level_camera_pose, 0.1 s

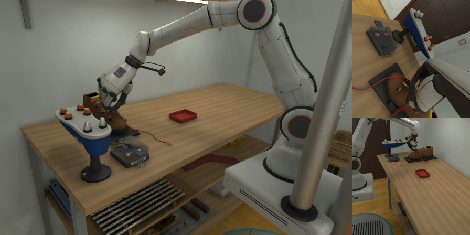R -238 345 912, -27 92 30, -56 11 -82, 0, tips 24 57 155, 26 74 157, 9 62 95, -14 58 85, -30 57 78. Base. Camera 445, 2 37 93, 100 -4 0
R441586478473592530444511418000t500500500i500500500m500500500r500500500l500500500 B500500500

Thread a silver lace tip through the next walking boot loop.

R440586480469590531454514412000t500503498i500497498m500500501r500500499l501500500
